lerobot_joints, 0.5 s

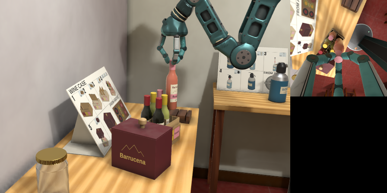R joints -19 9 137 -13 -108 -169, 400 85 323, 0 0 -100, -100 0 0, 17, tips 0 -18 151, 15 8 150, -14 8 150. Torso joints 812. Base. Camera 28 1242 537, 37 -89 -28, -92 -39 2
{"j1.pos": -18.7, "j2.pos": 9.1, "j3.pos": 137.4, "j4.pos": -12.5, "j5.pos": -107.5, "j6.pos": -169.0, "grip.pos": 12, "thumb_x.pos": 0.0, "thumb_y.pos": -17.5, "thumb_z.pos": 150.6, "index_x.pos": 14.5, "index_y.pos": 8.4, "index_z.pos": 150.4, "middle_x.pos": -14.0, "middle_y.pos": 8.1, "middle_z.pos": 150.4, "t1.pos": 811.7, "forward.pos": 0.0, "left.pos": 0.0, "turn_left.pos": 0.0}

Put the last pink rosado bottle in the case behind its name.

{"j1.pos": -19.1, "j2.pos": 2.4, "j3.pos": 132.7, "j4.pos": -12.3, "j5.pos": -95.8, "j6.pos": -166.3, "grip.pos": 1, "thumb_x.pos": 0.0, "thumb_y.pos": -1.0, "thumb_z.pos": 141.5, "index_x.pos": -8.1, "index_y.pos": -4.3, "index_z.pos": 135.4, "middle_x.pos": 8.1, "middle_y.pos": -4.8, "middle_z.pos": 134.9, "t1.pos": 811.8, "forward.pos": 0.1, "left.pos": 0.0, "turn_left.pos": 0.0}
